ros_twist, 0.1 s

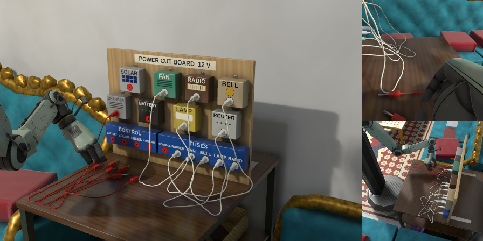R 612 52 87, 45 -20 -87, -51 -86 -7, 7, tips 22 37 129, 24 75 131, 8 52 89, -13 48 80. Base. Camera -471 -949 694, 81 50 -31, 52 -85 -1

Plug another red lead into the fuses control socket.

twist: {linear: {x: 0.078, y: -0.006, z: -0.134}, angular: {x: 0.12, y: 0.24, z: -0.38}}
gripper: {position: 0.007}
thumb: {thumb_x: 0.000, thumb_y: 0.000, thumb_z: 0.000}
index: {index_x: 0.000, index_y: 0.000, index_z: 0.000}
middle: {middle_x: 0.000, middle_y: 0.000, middle_z: 0.000}
ring: {ring_x: 0.000, ring_y: 0.000, ring_z: 0.000}
cmd_vel: {linear: {x: 0.000, y: 0.000}, angular: {z: 0.00}}
